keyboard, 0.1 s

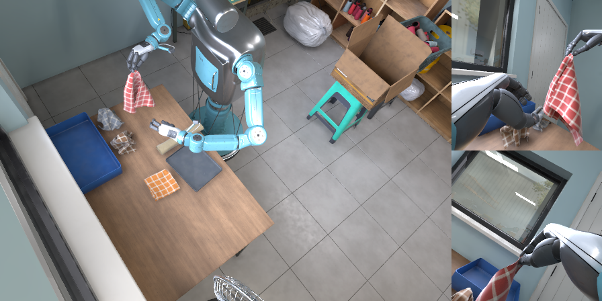R -263 1124 1007, -34 72 -61, -57 -67 -47, 0, tips 13 42 125, 17 51 125, 3 50 125. L -146 1290 848, -51 47 73, 84 46 29, 33, tips 15 -23 124, 21 -70 125, 4 -71 125. Base. Camera 1505, 12 87 48, 99 -13 0

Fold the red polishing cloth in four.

R> r1 e1 L> a2 f3 w1 i2 q1 l1
